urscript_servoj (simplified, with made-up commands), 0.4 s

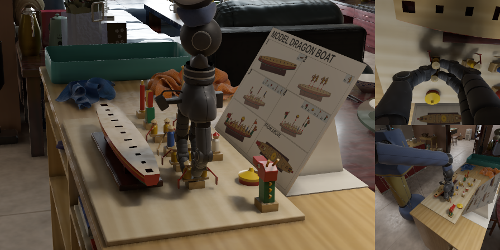R joints 114 50 -125 104 -68 12 73, 759 -369 56, 2 5 -100, 36 93 5, 2, tips 0 -13 176, 15 12 178, -15 11 177. Torso joints 628. Camera 41 -1227 525, 60 73 -32, 78 -62 2
servoj([1.9852, 0.8644, -2.1822, 1.8090, -1.1834, 0.2011, 1.2756])
rq_move(252)
set_thumb([0.000, -0.013, 0.176])
set_index([0.015, 0.012, 0.178])
set_middle([-0.015, 0.011, 0.177])
set_torso([0.628])

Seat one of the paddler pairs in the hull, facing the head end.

servoj([2.0284, 0.8674, -2.1569, 1.8145, -1.2348, 0.2389, 1.2674])
rq_move(255)
set_thumb([0.000, -0.001, 0.170])
set_index([0.015, 0.002, 0.173])
set_middle([-0.015, 0.002, 0.173])
